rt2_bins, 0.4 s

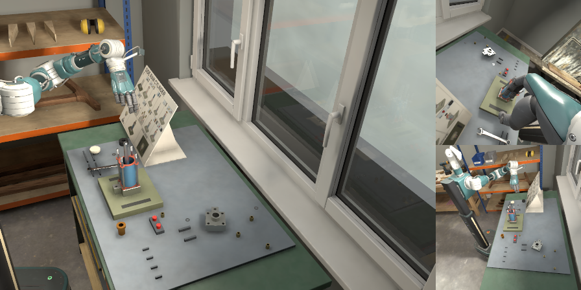R 229 -513 1093, 6 -9 -99, -94 -34 -2, 37, tips 15 21 124, 23 73 125, 6 74 125, -10 41 66, -22 39 59. Base. Camera -1251 -705 1920, 83 -8 -56, -6 -100 6

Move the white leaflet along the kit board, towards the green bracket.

0 169 111 134 144 122 182 148 128 128 128 128 128 128 128 128 128 128 128 128 128 128 128 128 128 128
